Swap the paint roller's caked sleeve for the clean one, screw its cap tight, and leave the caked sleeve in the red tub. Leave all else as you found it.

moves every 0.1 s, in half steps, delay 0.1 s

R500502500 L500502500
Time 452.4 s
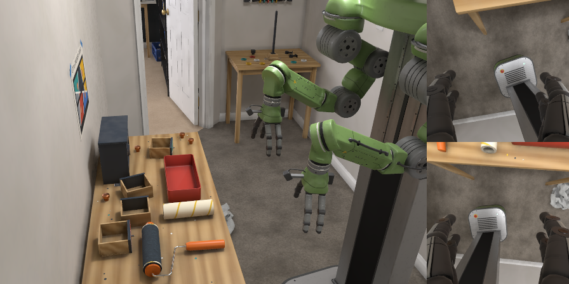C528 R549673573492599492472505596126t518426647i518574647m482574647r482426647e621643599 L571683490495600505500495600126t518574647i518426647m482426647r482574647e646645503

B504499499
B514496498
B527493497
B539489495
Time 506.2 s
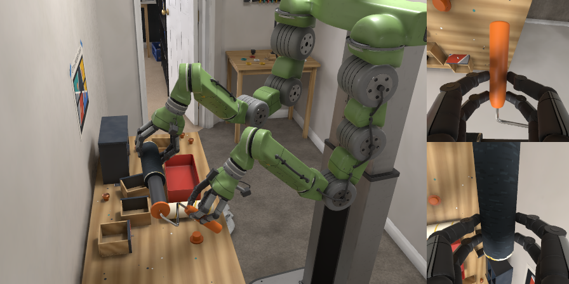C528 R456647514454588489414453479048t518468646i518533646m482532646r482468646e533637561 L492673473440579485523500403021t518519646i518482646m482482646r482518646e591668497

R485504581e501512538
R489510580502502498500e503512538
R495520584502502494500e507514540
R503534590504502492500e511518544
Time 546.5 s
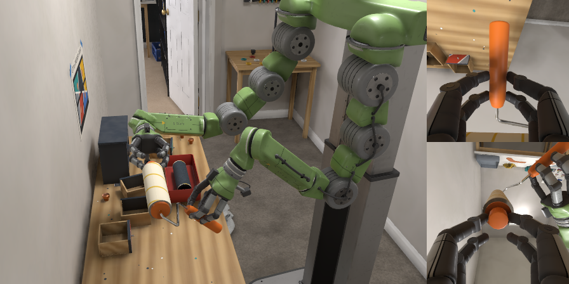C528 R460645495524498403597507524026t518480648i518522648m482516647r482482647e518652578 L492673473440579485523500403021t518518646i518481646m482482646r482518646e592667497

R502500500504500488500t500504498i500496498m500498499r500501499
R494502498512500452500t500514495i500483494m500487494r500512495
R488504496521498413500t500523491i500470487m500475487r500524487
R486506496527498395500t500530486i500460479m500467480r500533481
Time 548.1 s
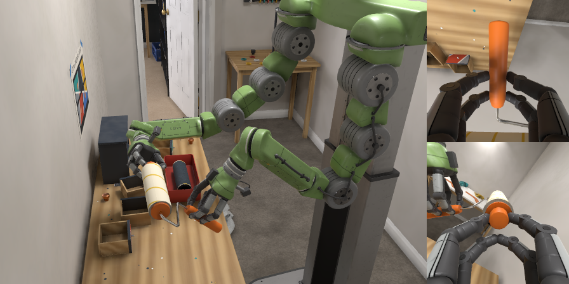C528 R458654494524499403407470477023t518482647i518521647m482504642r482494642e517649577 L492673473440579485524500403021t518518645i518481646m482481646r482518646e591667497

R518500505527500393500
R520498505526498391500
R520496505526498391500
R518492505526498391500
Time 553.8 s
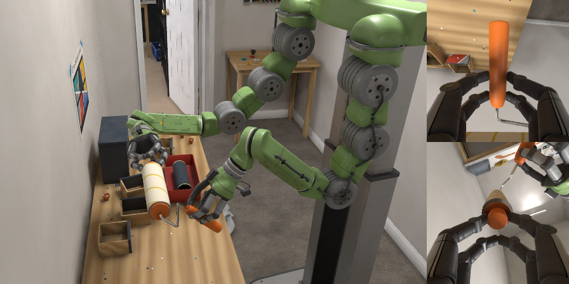C528 R457646493525499403578441521026t518481646i518523648m482505641r482495641e515649577 L492673473440579486523500403021t518518645i518481646m482481646r482518646e591668497

R488512496526500391500
R492516498528500391500m500480488
R496518500528500391500
R498518500528500391500
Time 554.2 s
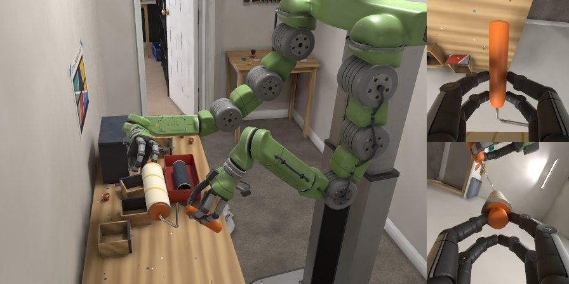C528 R455649493525498403508400504026t519481646i518523648m482505641r482495641e513647576 L492673473440579486523500403021t518518645i518481646m482481646r482518646e591668497

R502518500529500393500
R506518502529498393500
R510518504528498391500
R514516506528498391500
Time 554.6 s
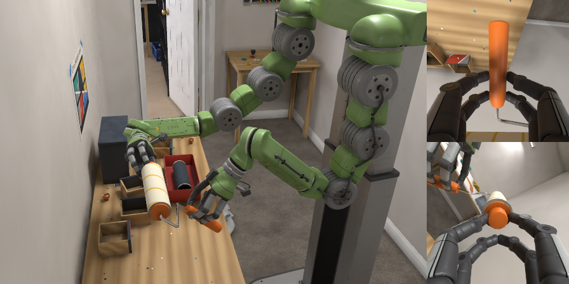C528 R456652493524498403441420487026t519481646i518523648m482505641r482495641e514647576 L492673473440579486523500403021t518518645i518481646m482481646r482518646e591668497

R516512505529498393500
R518508505530498391500
R520504505528498391500e516514503
R520502505528498391500e516512503
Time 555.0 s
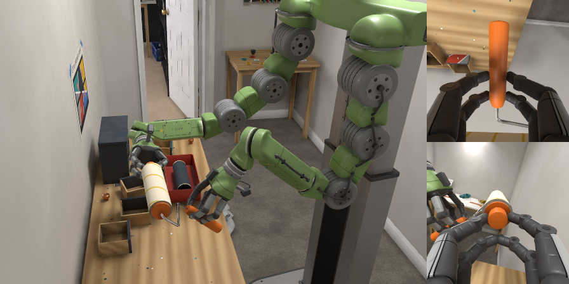C528 R459654494523499403403504477026t519481646i518523648m482505641r482495641e518649577 L492673473440579485524500403021t518518645i518481646m482481646r482518646e591668497

R520498505528496391500e514506504
R520494505526496391500e512504504
R518492505526498391500
R514488504526498391500 Lm500537478r500465480
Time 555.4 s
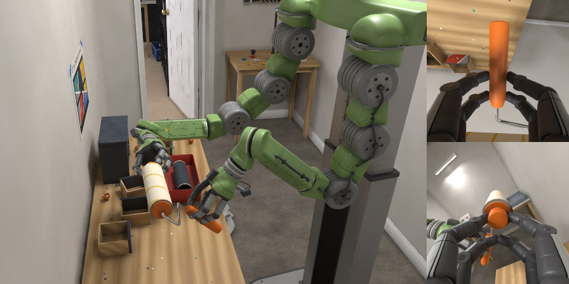C528 R463653495523500403438577485026t519481646i518523648m482505641r482495641e522651578 L492673473440579485524499403021t518518645i518481646m482481646r482518645e592667497

R512484502526496391500
R508482502526498391500
R504482502526498391500
R502484500523498397500
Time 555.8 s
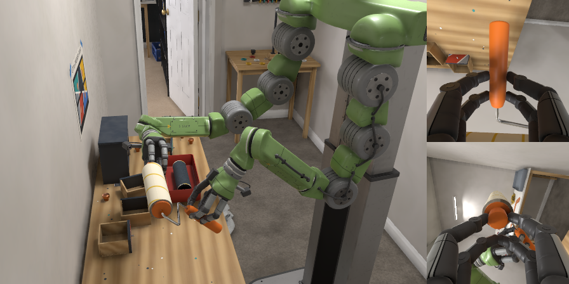C528 R464649495524500403515599504026t519481646i518523648m482505641r482495641e522649579 L492673473440579485524499403021t518518645i518481646m482481646r482518645e592667497

R502490500514500436500
hold
Rt500527488i501456475r500521488
hold
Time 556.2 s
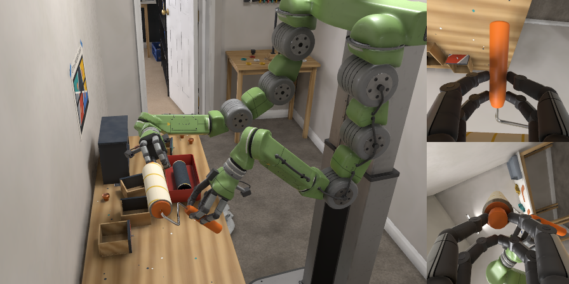C528 R464648495524500403533594508026t519481646i518523648m482505641r482495641e522649579 L492673473440579485523499403021t518518645i518482646m482481646r482518646e592667497

Rt500520491i501465483m500484491r500516491
R502500500496498500500t500507497i500487496m500494497r500506497
R502500500496498502500t500499500i500501500m500501500r500499500
R502504502494500510500t500499500i500502500r500499500
R504506502491500522500t500499500i500502500m500501500r500499500
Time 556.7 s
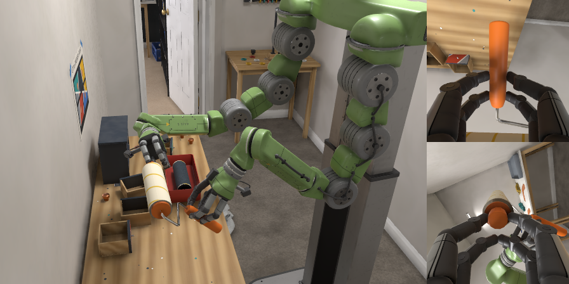C528 R464648495525499403530595506029t519479646i518524648m482507642r482493642e522648578 L492673473440579485523500403021t518518645i518482646m482481646r482518646e592667497

R504510502484502555500t500498500i500503500m500502500r500498500
R502516500477502589500t500494500i500506500m500508501r500492501
R500518500471502605500t500493500i500505499m500515503r500486503
R496516498472502609500i500502499m500516504r500485504
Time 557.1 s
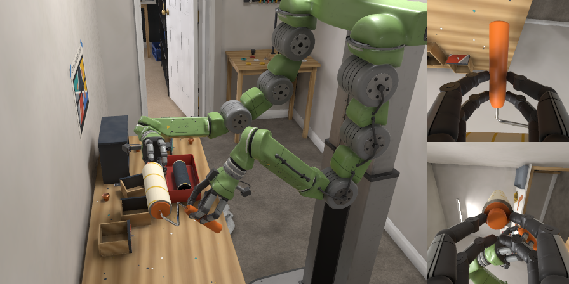C528 R464651495525497403463592488041t518472647i518529647m482517644r482483644e522650578 L492673473440579485523500403021t518518645i518481646m482481646r482518646e592667497

R494516498472504609500t500499500i500499499m500512503r500488503
R492512498472502609500m500507502
R490510498474502609500m500504501r500496501
R486508496472504609500
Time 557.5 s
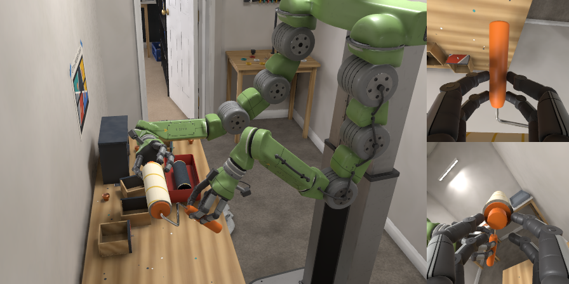C528 R461654494525498403408532475040t518472647i518528647m482526646r482474646e519650578 L492673473440579485523500403021t518518645i518481646m482481646r482518646e592667497

R486504496472504609500
R486500496473502607500
R486496496474502609500
R486494496472504609500
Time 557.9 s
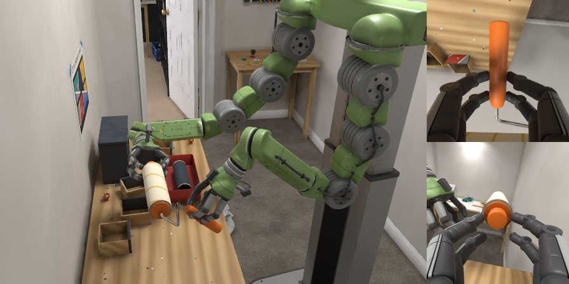C528 R458654493525498403411460478040t518472647i518528647m482527646r482473647e515648577 L492673473440579485523500403021t518518645i518481646m482481646r482518646e592667497

R488490498472504609500
R492488500472502609500
R496484500472502609500
R498484500474504609500
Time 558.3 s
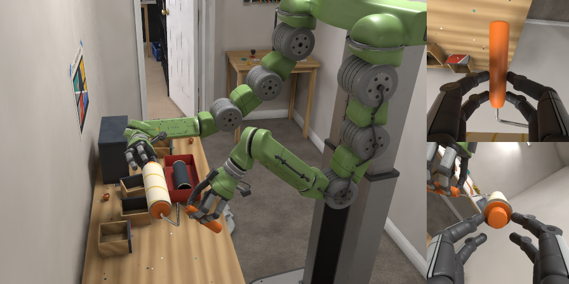C528 R455650493525497403480402497040t518472647i518528647m482527646r482473647e513647576 L492673473440579485523500403021t518518645i518481646m482481646r482518646e592667497

R502484500474504609500
R506484502471502607500
R508484502471502607500
R510486504472502609500
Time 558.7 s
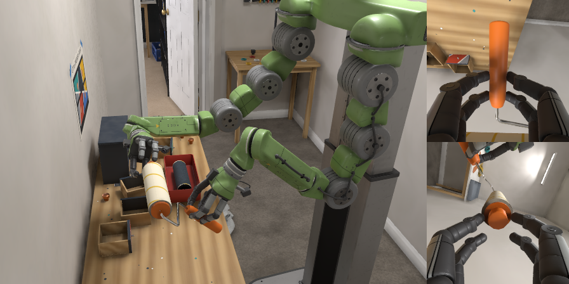C528 R456647493525498403558420517040t518472647i518528647m482527646r482473647e514648576 L492673473440579485523500403021t518518645i518481646m482481646r482518646e592667497

R514488504472502609500
R516490505472504609500
R518494505472504609500
R518498505473502601500
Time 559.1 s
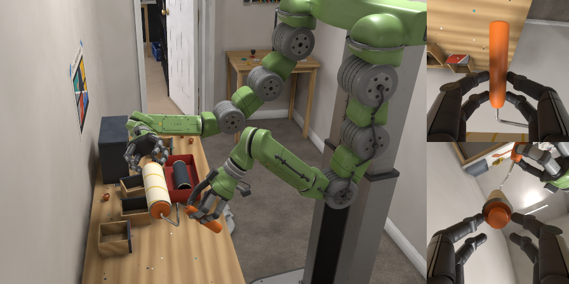C528 R459645494525498403595482525040t518472647i518528647m482527646r482473647e517650577 L492673473440579485523500403021t518518645i518481646m482481646r482518646e592667497

R512500504484500563500
R506502502495500522500
hold
hold
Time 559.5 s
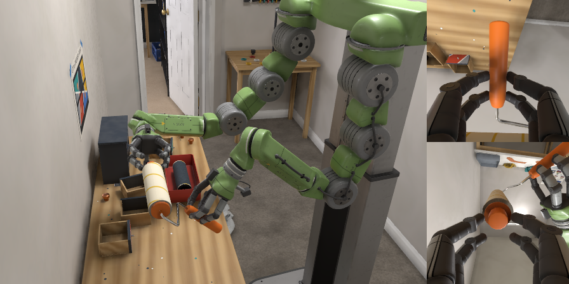C528 R460645494525498403596511525040t518472647i518528647m482527646r482473647e518651577 L492673473440579485523500403021t518518645i518481646m482481646r482518646e592667497

R502498500t500503500i500497500m500498500r500503500
R502498500502502498500t500508500i500491500m500492500r500508500
Rt500512500i500488500m500488500r500512500
R504500498t500511500i500488500m500488500r500511500
R502498498502500498500t500505498i500490496m500493497r500507497
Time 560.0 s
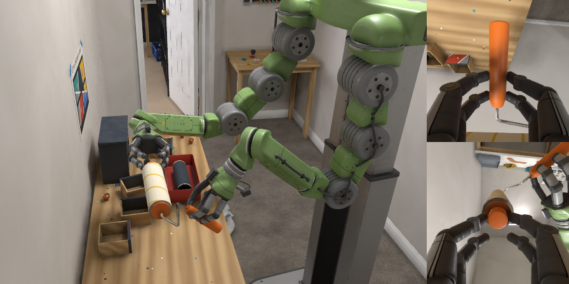C528 R460645494524498403597510524027t519480648i518523648m482517647r482483647e518652577 L492673473440579485523500403021t518518645i518481646m482482646r482519646e592667497

R500500500504500488500i500489495m500496497r500505497
R494502498512500452500t500513495i500480493m500490496r500511496
R488502496521500415500t500514496m500490497r500510497
R486506496525498399500t500515495i500481494m500491497r500509497
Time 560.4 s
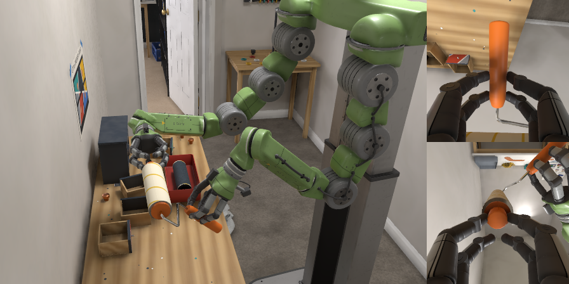C528 R458645493524499403594474524024t518480647i518521647m482507643r482493643e517650577 L492673473440579485523500403021t518518645i518481646m482482646r482519646e592667497

R488510496527498395500t500515495i500479493m500494498r500506498
R490512496527500395500t500516495i500477492m500493498r500507498
R492514498527500395500t500516494i500476491m500492497r500508497
R496516500527498393500t500517494i500475490m500491496r500509496
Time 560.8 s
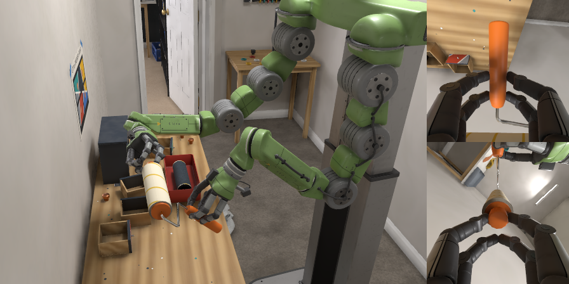C528 R455647493524499403545412512024t518481647i518521647m482506643r482494643e514647576 L492673473440579485524500403021t518518645i518481646m482482646r482519646e592667497

R498518500527498395500t500518493i500473489m500490495r500510495
R502518500527500395500t500519492i500472488m500489494r500511494
R506518500527500395500t500520492i500471487m500488493r500512493
R510516502527498395500i500470487m500487493r500513493
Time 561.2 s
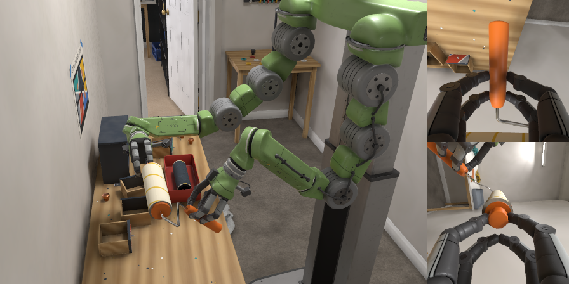C528 R455651493524499403477403495023t518481647i518521647m482506643r482495643e514647576 L492673473440579485524500403021t518518645i518481646m482482646r482519646e592667497

R512516504525498395500t501521491i500469486m500486493r500514492
R514514504525500395500t501522490i500467485m500485492r500515491
R516510503527500395500t500523490m500484491r500516491e514514504
R518506503527498395500e516514503
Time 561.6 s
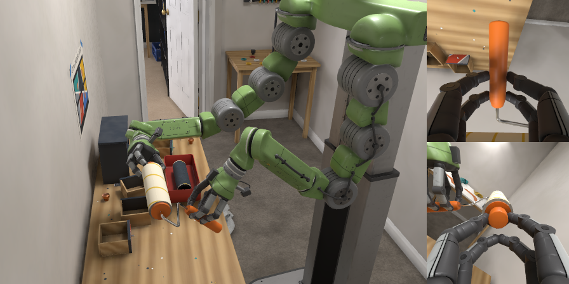C528 R457654493524499403415451480023t519481647i518520647m482506642r482495642e516648577 L492673473440579485524500403021t518518645i518481646m482482646r482519646e591668497

R518504505527498393500e516510503
R520500505527498393500e516510505
R520496505527498395500
R518494503527500395500
